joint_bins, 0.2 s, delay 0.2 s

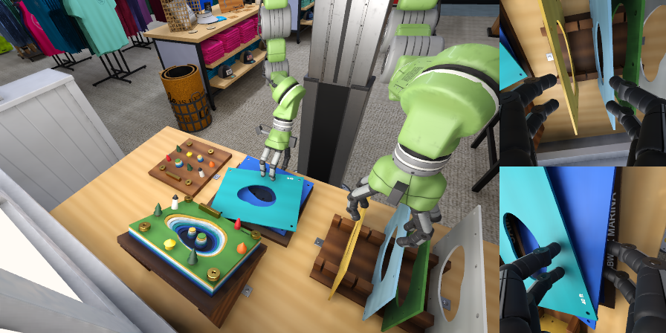R joints -35 -4 -4 116 132 108 -1, 431 -23 70, 40 -1 -92, -92 0 -40, 53, tips 18 -34 146, 18 34 147, -18 32 146, -18 -33 146. L joints 10 10 66 36 122 144 13, 575 292 233, 1 2 -100, 17 98 2, 64, tips 18 40 146, 18 -40 146, -18 -40 147, -18 40 146. Torso joints 831. Base. Camera 873 235 622, -55 -44 -71, -54 83 -10

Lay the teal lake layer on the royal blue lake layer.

125 125 130 132 124 135 126 107 128 128 128 128 128 128 128 128 128 128 127 128 102 124 129 133 130 120 112 132 128 128 128 128 128 128 128 128 128 128 128 128 128 128 128 128
